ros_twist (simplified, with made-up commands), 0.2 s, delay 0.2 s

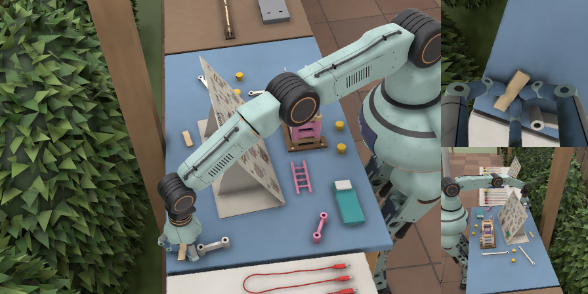R 642 273 -1, 6 -3 -100, -99 10 -6, 20, tips 0 -23 132, 13 10 131, -12 9 131. Base. Camera 497 1050 1164, 1 -70 -71, -99 8 -10

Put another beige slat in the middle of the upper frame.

twist: {linear: {x: -0.019, y: 0.002, z: 0.116}, angular: {x: 0.00, y: 0.00, z: -0.20}}
gripper: {position: 0.005}
thumb: {thumb_x: 0.000, thumb_y: 0.000, thumb_z: 0.000}
index: {index_x: 0.000, index_y: 0.000, index_z: 0.000}
middle: {middle_x: 0.000, middle_y: 0.000, middle_z: 0.000}
cmd_vel: {linear: {x: 0.000, y: 0.000}, angular: {z: 0.00}}
